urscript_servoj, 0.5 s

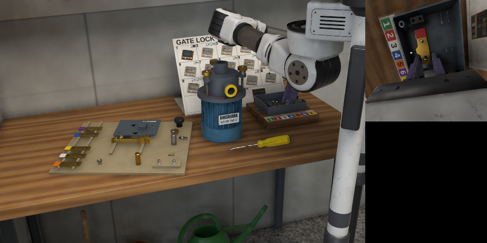R joints 24 100 106 107 87 89 7, 410 -421 53, 22 20 -96, 69 -72 0, 29. Torso joints 666. Base. Camera 10 1050 663, 46 -79 -41, -88 -48 -5
servoj([0.4252, 1.7400, 1.8563, 1.8669, 1.5271, 1.5478, 0.1179])
rq_move(187)
set_torso([0.666])
set_base([0.000, 0.000, 0.0000])

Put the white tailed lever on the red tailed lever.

servoj([0.3722, 1.8227, 1.7589, 1.8870, 1.4365, 1.6078, 0.1674])
rq_move(175)
